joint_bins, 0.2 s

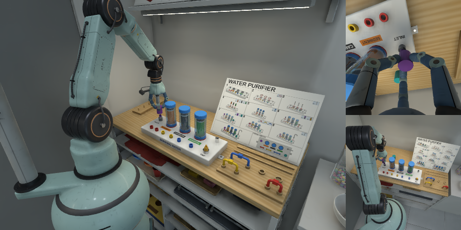R joints 33 20 112 5 42 -32, 369 -246 119, 0 -1 -100, 100 -7 0, 25, tips 0 -15 146, 19 12 146, -21 12 146. Torso joints 292. Base. Camera -599 -226 591, 87 -9 -48, -13 -99 -5

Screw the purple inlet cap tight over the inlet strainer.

130 127 130 128 127 126 18 128 128 128 128 128 128 128 128 128 128 128 128 128
